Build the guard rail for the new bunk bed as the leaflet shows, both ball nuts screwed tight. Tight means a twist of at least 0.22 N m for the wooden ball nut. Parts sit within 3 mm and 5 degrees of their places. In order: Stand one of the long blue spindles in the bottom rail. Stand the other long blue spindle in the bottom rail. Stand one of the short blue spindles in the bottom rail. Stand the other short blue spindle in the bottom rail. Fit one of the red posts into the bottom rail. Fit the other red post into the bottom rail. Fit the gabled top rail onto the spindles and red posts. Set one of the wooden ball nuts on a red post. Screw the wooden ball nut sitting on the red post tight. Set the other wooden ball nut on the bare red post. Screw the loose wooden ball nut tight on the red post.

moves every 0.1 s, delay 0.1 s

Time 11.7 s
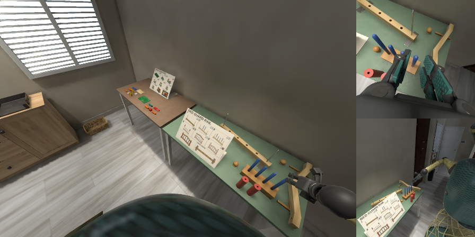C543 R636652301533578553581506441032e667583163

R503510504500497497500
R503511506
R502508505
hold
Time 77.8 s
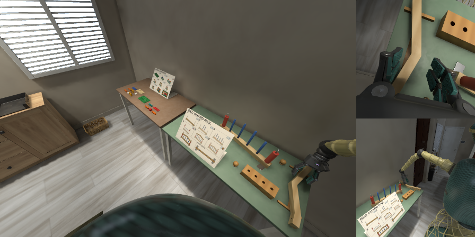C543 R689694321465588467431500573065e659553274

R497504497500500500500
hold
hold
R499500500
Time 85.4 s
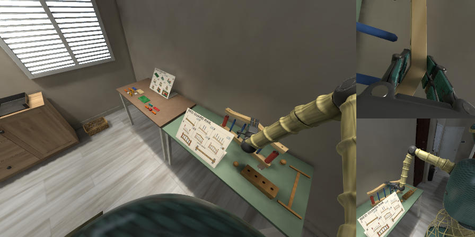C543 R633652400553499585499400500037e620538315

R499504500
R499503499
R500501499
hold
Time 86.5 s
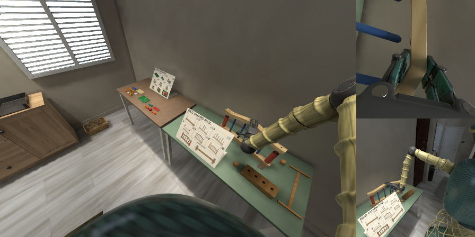C543 R633654400553499585499400500037e620540316

R500504500
R499504500e497504503
R499504500e497504503
R499504499e499504502
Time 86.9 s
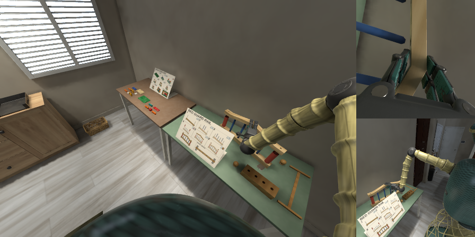C543 R633656400553499585499400500037e619542317

R500504499e499504502
R500505500
R500505500
R499504500
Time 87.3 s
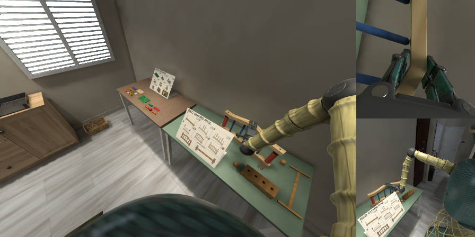C543 R633658400553499585499400500037e618544318

R499504500
R499504500
R500504500
R500504499
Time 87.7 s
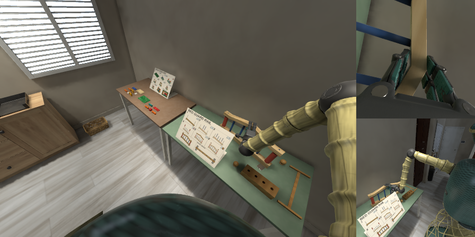C543 R633660400553499585499400500037e618546318

R499505499
hold
hold
R500501500
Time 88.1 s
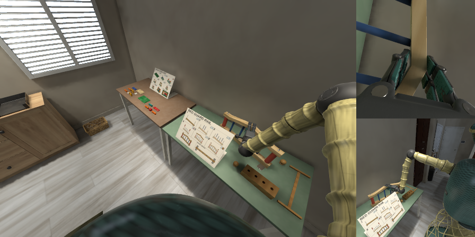C543 R633662400553499585498400500037e618548319

hold
R500499500500500500500
hold
hold
hold
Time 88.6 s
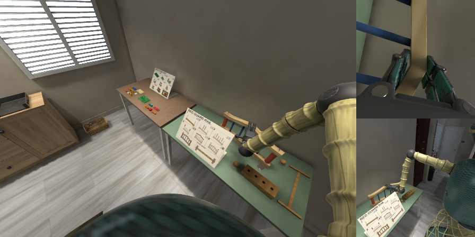C543 R633662400553499585498400500037e618547319

hold
R499500500500500500540
R499500500500500500540
R499500500500500500540
R500500500500500500540
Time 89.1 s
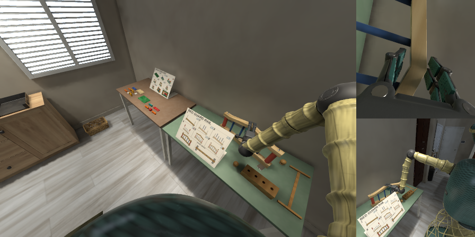C543 R633662400553499585498400500066e618548319

R500500500500500500524
hold
hold
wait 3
R499500500497501503500
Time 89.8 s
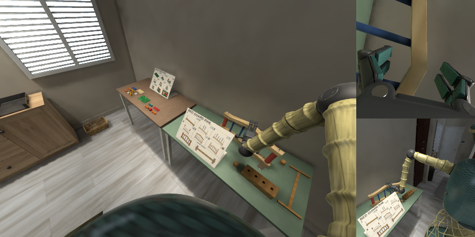C543 R633662400553499585498400500102e618548319

R498500499492502506500
R497499499488503509500
R496498499486504511500
R495498499485504511500
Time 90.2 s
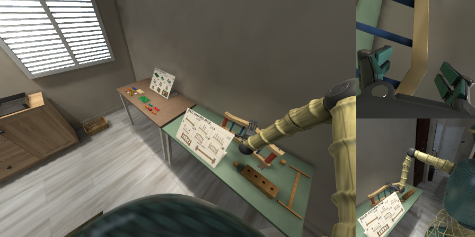C543 R632662400555512583506401510102e619542316

R496499499484504511500
R497499500484504511500
R496498500484504511500e493471492
R496497499485503511500e488472495
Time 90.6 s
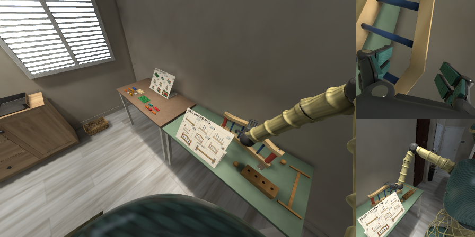C543 R631662399555539574524408531102e619530312

R495496499486503510500e488475496
R492491500489501507500e489477495
R488485502492497505500e489476493
R483475502492494506500e485467490
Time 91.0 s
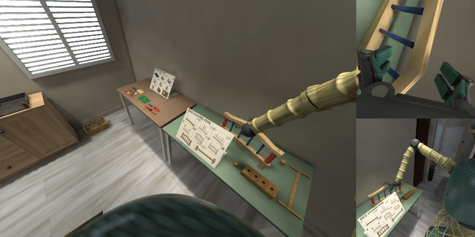C543 R629660399551559562537420547102e615519310

R481467503491493507460
R486469500491494507460
R497479496492495506461
R515488490493499505500
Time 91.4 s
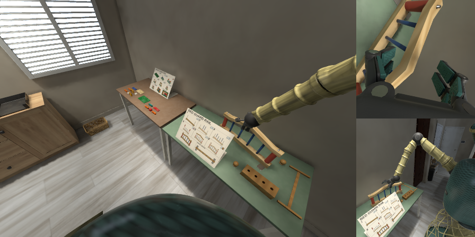C543 R622649400539571559539430559080e608505305

R531495483493502506500
R541498477492503506500
R546499473491503506500
R548499472492504506500
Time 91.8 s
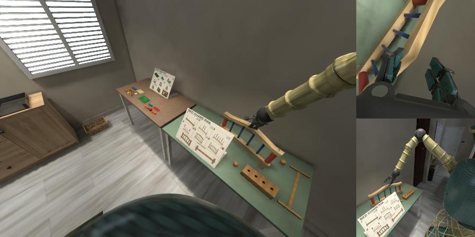C543 R633646393533580550545440566060e605497301

R548500472492504506500
R549502472491504507500
R549502473491504507500
R547507473491504506500
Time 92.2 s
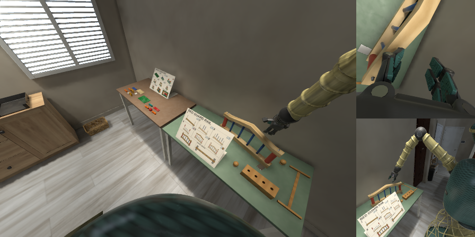C543 R654646380526588539555453569060e596496305

R546514473490504506500
R545524474490504507500
R541532477490505507500
R535539479490505507500
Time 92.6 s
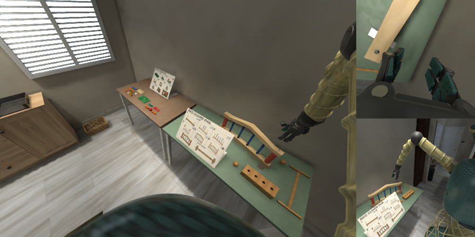C543 R674652369518595525563469571060e594507315

R528543483491504506500
R524547485492504506500
R522549486492504506500
R521548487492503506500
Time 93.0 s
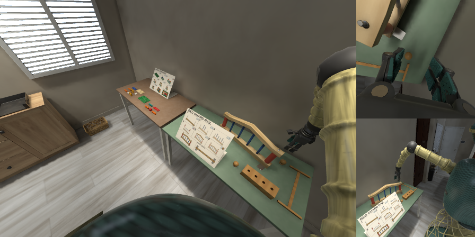C543 R687670360508599511570487570060e603529322

R518546489493503505500
R512539492496502503500
R507533495498501502500
R503525498
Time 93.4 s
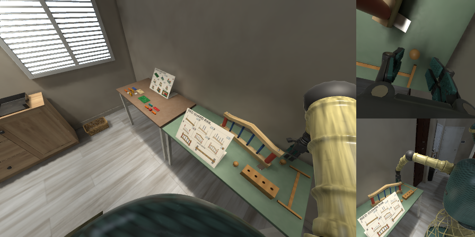C543 R694690355500600500574500567060e611551323

R500520499
R500510500
hold
hold
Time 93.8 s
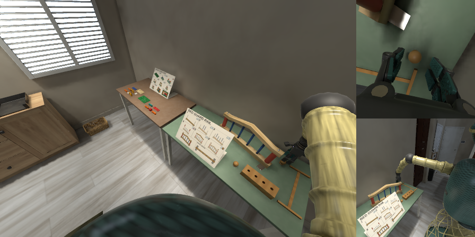C543 R696699355499600499574501567060e614558323

hold
hold
hold
R499507499
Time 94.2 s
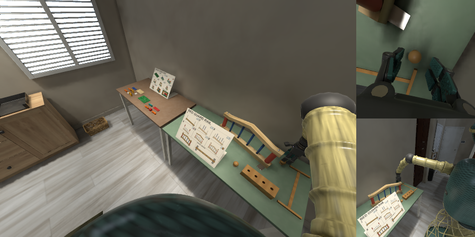C543 R696699355499600500574501567060e615558323

R499514499e498513502
R499523499e500519501
R499527500
R499525499
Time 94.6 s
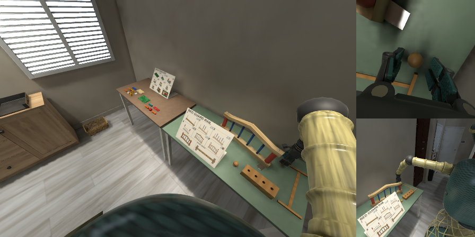C543 R695706354499600499574501567060e615563323

R500518500
R499508500
hold
hold
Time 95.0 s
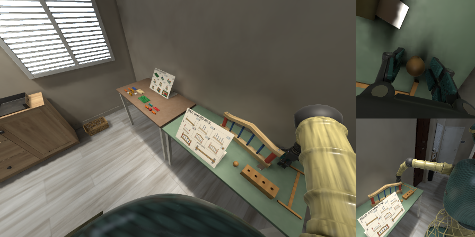C543 R695713354499600499574501567060e616570323

hold
R500500500500500499460
R500500500500501499460
R499499500500500500460
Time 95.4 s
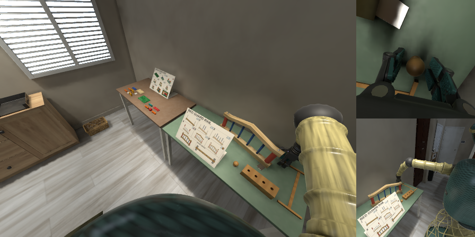C543 R695713354500600500574500567052e616570323

R499499500500500500460
R500499500500500500490
R500500500500500500490
R500499500500500500490
hold
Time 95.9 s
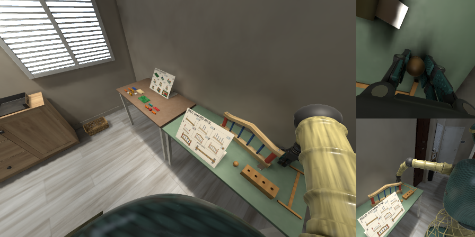C543 R695713355500600500574500567033e616570323

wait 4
R499492499
R499483499
R499473500
R498467500500499500500
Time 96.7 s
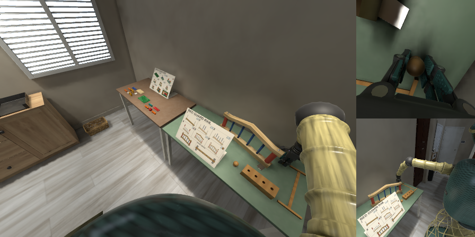C543 R695710354500600500574500567033e616566323

R497464500500494500500
R495464500499489500500e493470500
R494460499499485500500e491466499
R492456499499483500500e492461496
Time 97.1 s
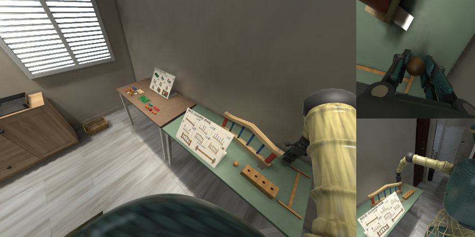C543 R694695354500600500568500573033e613553323

R491452500500482501500e491458493
R491452499500481501500e490459492
R491452499499481500500e491460491
R491453500499482500500e490461490
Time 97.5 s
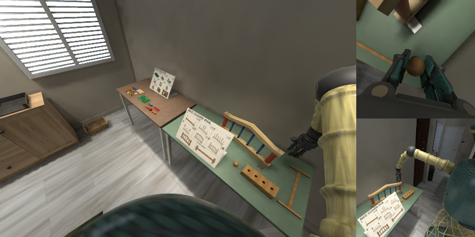C543 R691675354500600500546500589033e609535320

R488458500499482500500
R483463499499482500500
R476470499500481500500
R470479498500481501500
